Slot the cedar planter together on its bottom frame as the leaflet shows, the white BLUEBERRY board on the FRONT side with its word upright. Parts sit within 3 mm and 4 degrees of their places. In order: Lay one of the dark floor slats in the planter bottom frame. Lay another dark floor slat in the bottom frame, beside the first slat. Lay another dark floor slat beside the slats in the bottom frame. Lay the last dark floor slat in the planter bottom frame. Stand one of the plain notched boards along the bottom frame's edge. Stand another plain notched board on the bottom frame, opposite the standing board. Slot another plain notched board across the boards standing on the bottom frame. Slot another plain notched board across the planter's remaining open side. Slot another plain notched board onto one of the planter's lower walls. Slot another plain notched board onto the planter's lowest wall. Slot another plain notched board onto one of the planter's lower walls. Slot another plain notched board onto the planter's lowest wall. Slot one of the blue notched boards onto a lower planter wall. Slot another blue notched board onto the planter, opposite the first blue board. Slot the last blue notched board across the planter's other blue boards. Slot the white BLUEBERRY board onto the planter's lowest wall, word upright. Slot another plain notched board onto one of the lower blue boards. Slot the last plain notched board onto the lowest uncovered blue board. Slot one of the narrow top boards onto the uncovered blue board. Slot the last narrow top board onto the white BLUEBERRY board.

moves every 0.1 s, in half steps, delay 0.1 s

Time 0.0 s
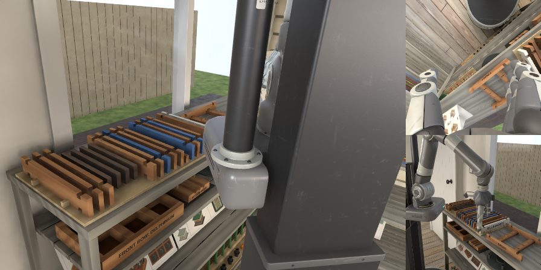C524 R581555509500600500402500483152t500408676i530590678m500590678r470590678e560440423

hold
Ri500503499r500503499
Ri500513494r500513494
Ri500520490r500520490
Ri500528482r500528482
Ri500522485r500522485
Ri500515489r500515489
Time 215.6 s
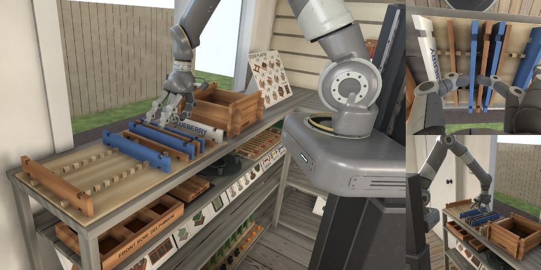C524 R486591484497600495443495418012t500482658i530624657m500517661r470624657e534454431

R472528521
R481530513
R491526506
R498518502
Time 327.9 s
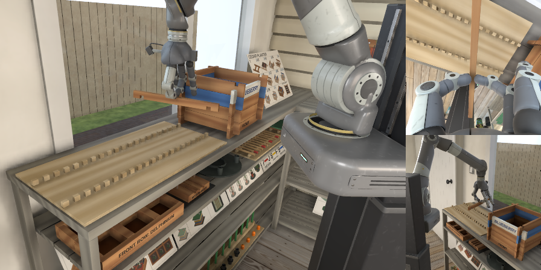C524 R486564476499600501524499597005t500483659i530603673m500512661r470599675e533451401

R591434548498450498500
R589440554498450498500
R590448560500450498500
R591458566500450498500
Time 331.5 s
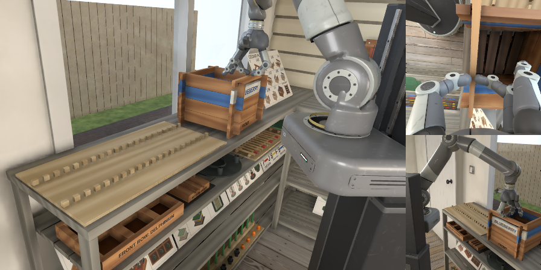C524 R552557539500600500414500552005t500484658i530602674m500512661r470599675e547453447

R500510500
R500510500
R500506500
R500502500
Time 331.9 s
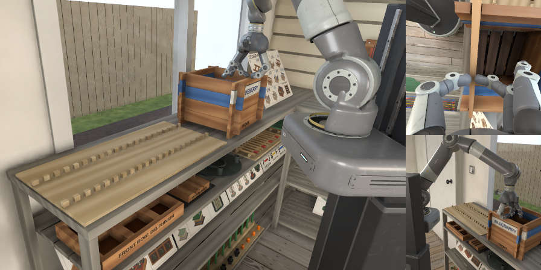C524 R552559539500600500414500552005t500484658i530602674m500512661r470599675e546453448

hold
hold
R500500500t500504497i500504498m500494497
Rt500501500i500501500m500499500
Rt500499500m500501500
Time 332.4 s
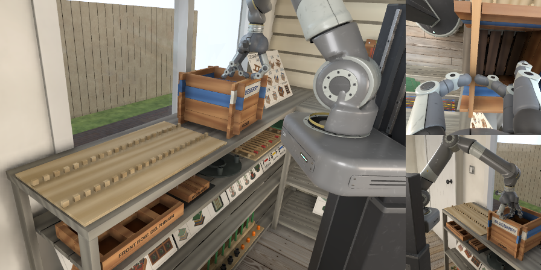C524 R552560540500600500414500552005t500484658i530603674m500512661r470599675e546454448

Rt500497500m500503500
Rt500495500m500505500
Rt500492500i500508495m500509500r500507496
Rt500490500i500516489m500511499r500514491
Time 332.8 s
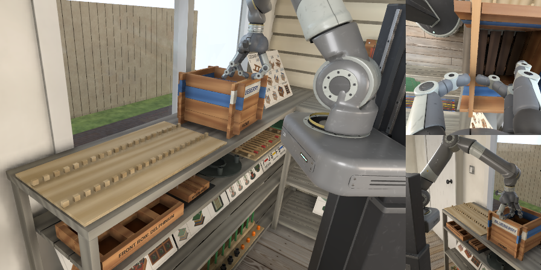C524 R552560540500600500414500552012t500481658i530600675m500516661r470599675e546454448

Ri500512492r500515491
Ri500514489r500514490
Rt500498500i500509493r500513490
Rr500510492
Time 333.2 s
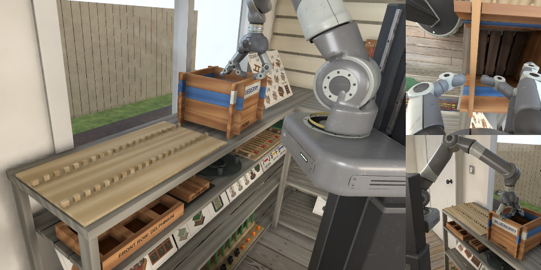C524 R552560540500600500414500552029t500472658i530613667m500525660r470616665e546454448

Ri500506495r500507494
R500492500i500505496
R500476500i500505496
R500460498i500505496r500503497
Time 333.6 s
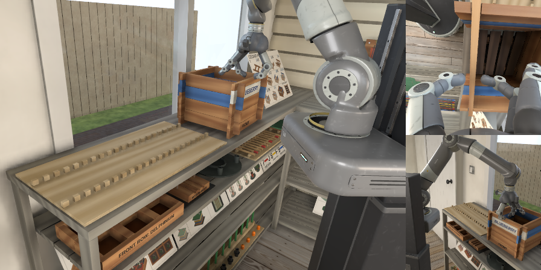C524 R552558540500600500414500552030t500472658i530617664m500525660r470622659e546453447

R502448492i500505496
R505446485i500505495
R511446476
R515448464i500504496
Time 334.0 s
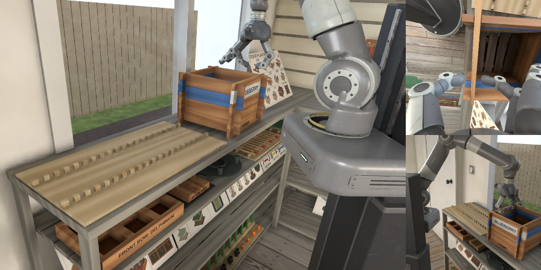C524 R553547537500600501414500552030t500472658i530621660m500525660r470622659e550450443

R518454450i500503497
R522456441i500503497
R522460437498500498500
R522464439i500503497
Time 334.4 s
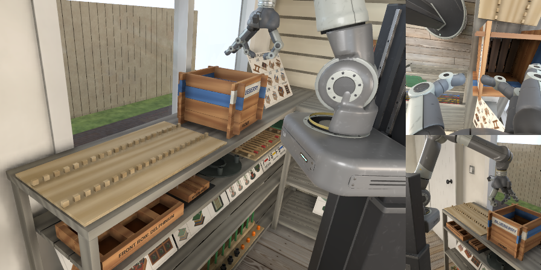C524 R557537526500600501414499552030t500472658i530619662m500525660r470622659e560442432

R520470447i500503497
R516478458i500503497
R510484469i500503497
R505490483
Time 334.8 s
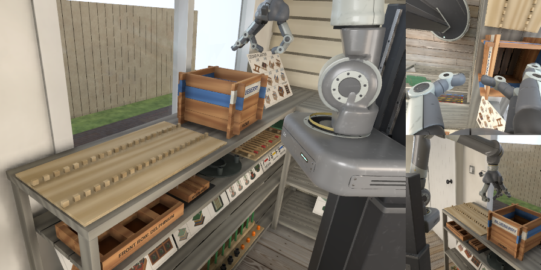C524 R561531515501600501414500552030t500472658i530616664m500525660r470622659e576437421

R503496493i500505496
Ri500506495
hold
Ri500505496
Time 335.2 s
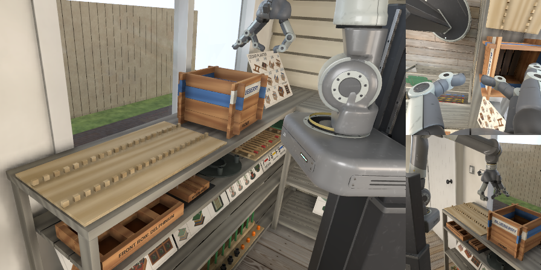C524 R562530514501600501414501552030t500472658i530618663m500525660r470622659e580436419

Ri500505496
Ri500505496
Ri500503497
hold
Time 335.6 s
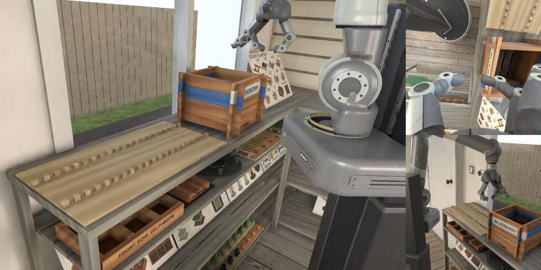C524 R562530514501600500414501552030t500472658i530623659m500525660r470622659e579436419

hold
hold
hold
hold
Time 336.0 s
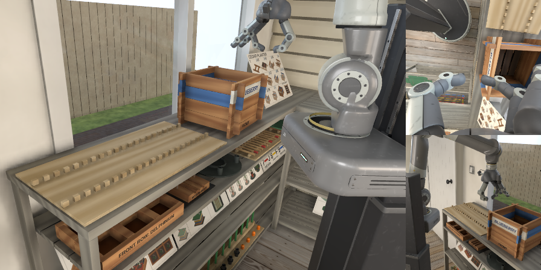C524 R562530514501600500414501552030t500472658i530624657m500525660r470622659e579436419

hold
hold
hold
hold
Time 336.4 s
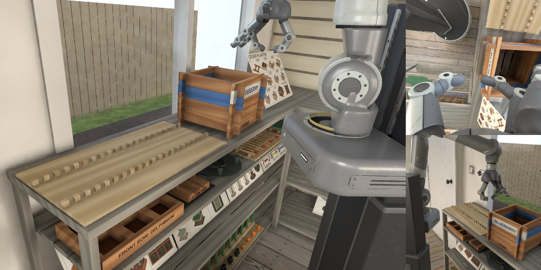C524 R562530514501600500414501552030t500472658i530624657m500525660r470622659e579436419

done
